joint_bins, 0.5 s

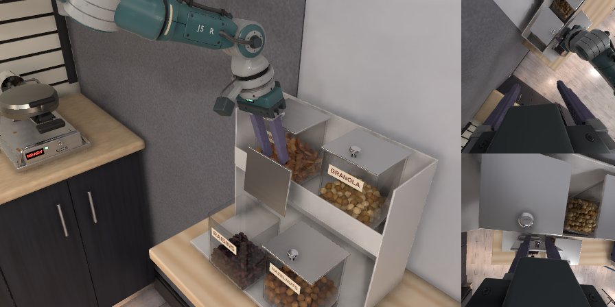R joints 64 8 -88 41 66 -54 -9, 481 -99 246, 28 6 -96, 71 -68 17, 30. L joints 90 8 -64 81 86 -115 72, 348 26 532, 0 0 -100, 0 -100 0, 80. Torso joints 1115. Camera 453 -782 677, -7 84 -54, 100 8 0

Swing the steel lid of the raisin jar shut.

122 126 129 118 128 136 119 51 128 128 128 128 128 128 128 255 128
